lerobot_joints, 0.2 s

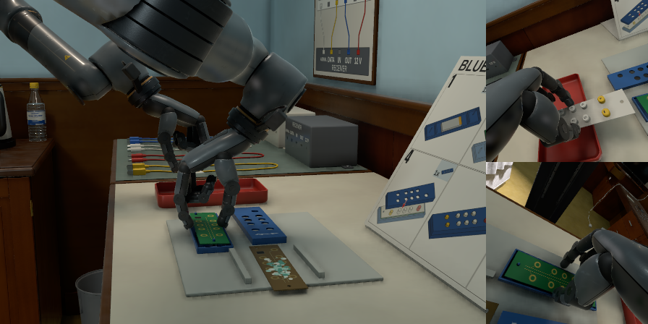R joints 53 23 -66 83 95 -91 -97, 426 13 31, -2 -3 -100, -95 32 1, 19, tips 17 21 124, 26 70 125, 6 43 75, -13 40 66. L joints 6 81 -53 131 7 -40 96, 442 213 75, 3 -29 -96, -100 -9 0, 15, tips 17 -24 123, 25 -69 125, 6 -44 67, -13 -41 60. Torso joints 709. Camera 230 -805 275, 29 94 -19, 95 -30 0
{"right_j1.pos": 53.5, "right_j2.pos": 23.3, "right_j3.pos": -66.4, "right_j4.pos": 82.6, "right_j5.pos": 95.3, "right_j6.pos": -91.5, "right_j7.pos": -96.8, "right_grip.pos": 20, "right_thumb_x.pos": 17.1, "right_thumb_y.pos": 21.2, "right_thumb_z.pos": 123.7, "right_index_x.pos": 25.6, "right_index_y.pos": 70.5, "right_index_z.pos": 125.4, "right_middle_x.pos": 5.6, "right_middle_y.pos": 43.4, "right_middle_z.pos": 74.6, "right_ring_x.pos": -13.1, "right_ring_y.pos": 40.3, "right_ring_z.pos": 66.3, "left_j1.pos": 6.1, "left_j2.pos": 81.3, "left_j3.pos": -52.7, "left_j4.pos": 131.2, "left_j5.pos": 6.6, "left_j6.pos": -39.8, "left_j7.pos": 96.1, "left_grip.pos": 16, "left_thumb_x.pos": 17.0, "left_thumb_y.pos": -24.4, "left_thumb_z.pos": 123.3, "left_index_x.pos": 25.5, "left_index_y.pos": -68.6, "left_index_z.pos": 125.0, "left_middle_x.pos": 5.6, "left_middle_y.pos": -43.8, "left_middle_z.pos": 66.9, "left_ring_x.pos": -13.4, "left_ring_y.pos": -41.4, "left_ring_z.pos": 59.8, "t1.pos": 709.1}

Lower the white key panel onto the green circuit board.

{"right_j1.pos": 53.6, "right_j2.pos": 23.3, "right_j3.pos": -66.2, "right_j4.pos": 82.6, "right_j5.pos": 95.4, "right_j6.pos": -91.6, "right_j7.pos": -96.8, "right_grip.pos": 21, "right_thumb_x.pos": 17.1, "right_thumb_y.pos": 19.7, "right_thumb_z.pos": 124.1, "right_index_x.pos": 26.0, "right_index_y.pos": 70.7, "right_index_z.pos": 124.8, "right_middle_x.pos": 5.6, "right_middle_y.pos": 44.0, "right_middle_z.pos": 74.3, "right_ring_x.pos": -13.2, "right_ring_y.pos": 40.5, "right_ring_z.pos": 66.4, "left_j1.pos": 6.1, "left_j2.pos": 81.2, "left_j3.pos": -52.7, "left_j4.pos": 131.2, "left_j5.pos": 6.6, "left_j6.pos": -39.8, "left_j7.pos": 96.1, "left_grip.pos": 0, "left_thumb_x.pos": 18.1, "left_thumb_y.pos": -29.5, "left_thumb_z.pos": 122.3, "left_index_x.pos": 24.5, "left_index_y.pos": -63.3, "left_index_z.pos": 123.9, "left_middle_x.pos": 5.6, "left_middle_y.pos": -43.8, "left_middle_z.pos": 66.7, "left_ring_x.pos": -13.2, "left_ring_y.pos": -41.5, "left_ring_z.pos": 59.7, "t1.pos": 709.1}
